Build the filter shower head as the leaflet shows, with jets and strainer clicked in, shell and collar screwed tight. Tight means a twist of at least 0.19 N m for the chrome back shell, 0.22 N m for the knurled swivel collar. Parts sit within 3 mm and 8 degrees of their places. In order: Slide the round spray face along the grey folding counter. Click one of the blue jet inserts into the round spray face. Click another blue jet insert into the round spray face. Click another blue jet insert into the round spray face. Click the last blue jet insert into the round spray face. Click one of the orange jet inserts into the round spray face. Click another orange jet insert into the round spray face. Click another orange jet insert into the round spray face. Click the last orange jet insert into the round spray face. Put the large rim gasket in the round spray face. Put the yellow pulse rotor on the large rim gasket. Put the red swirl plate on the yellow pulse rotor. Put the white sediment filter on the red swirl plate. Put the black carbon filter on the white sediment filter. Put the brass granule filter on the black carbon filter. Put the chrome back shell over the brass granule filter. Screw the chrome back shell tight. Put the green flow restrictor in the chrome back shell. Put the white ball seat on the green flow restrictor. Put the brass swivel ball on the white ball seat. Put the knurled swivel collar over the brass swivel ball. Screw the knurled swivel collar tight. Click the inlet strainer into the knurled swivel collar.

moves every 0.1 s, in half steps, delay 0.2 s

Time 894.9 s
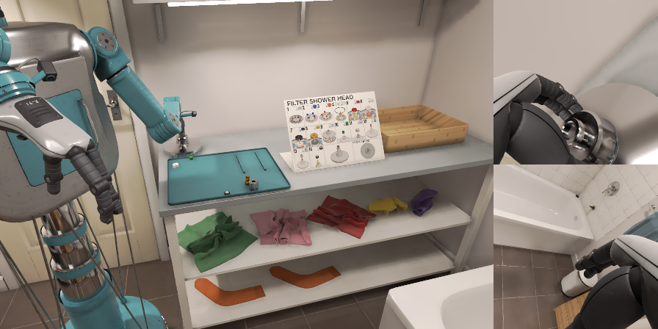C528 R439560344500600500588500452096t515488623i521606624m504606625e366558336 L417651609502600500530500404064t515493624i524414626m507414626e424600513

L503496503500410504500
L502496504500440504500
L501498502501470502500t500494500i500505500m500505500
L501500502500488500500
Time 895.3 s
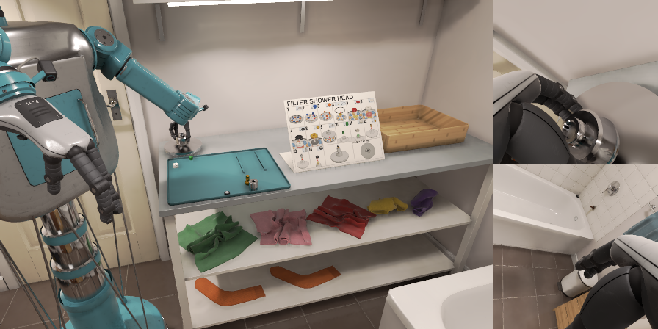C528 R439560345500600500588500452096t515488623i521606624m504606625e366558336 L417651608500600500584500446064t515493624i524414626m507414626e439587522

Lt500494500i500505500m500505500
Lt500495500i500505500m500505500
L500500500t500501500i500501500m500502500
Lt501490500i499504500m500505499
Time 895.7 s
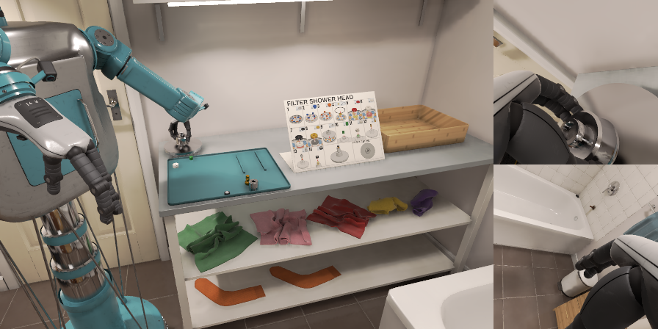C528 R439560344500600500588500452096t515488623i521606624m504606625e366558336 L417651609500600501589500453055t515488624i524418626m507418626e439586525

Lt502478497i499509499m499509498
Lt502469494i499514498m499514496
L500502500500524500500
L500506500500566500500t502470493i499516497m500516496
L500506500500594500500
L500506500500602500500
